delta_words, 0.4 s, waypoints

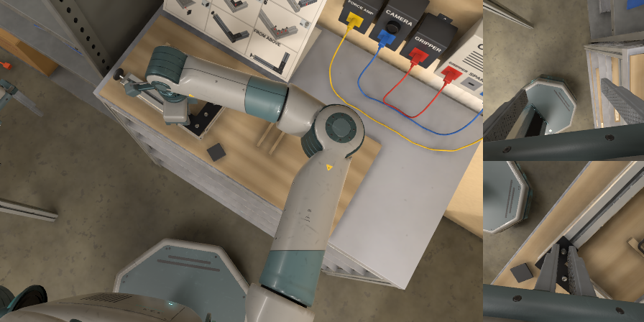R -132 951 348, 0 100 0, 0 0 100, 16. L -480 827 257, 0 100 0, 56 0 83, 128. Base. Camera 1867, 1 97 24, 100 -1 0

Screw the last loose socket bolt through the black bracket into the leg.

R up 1 ccw 53 L right 0 B500500500
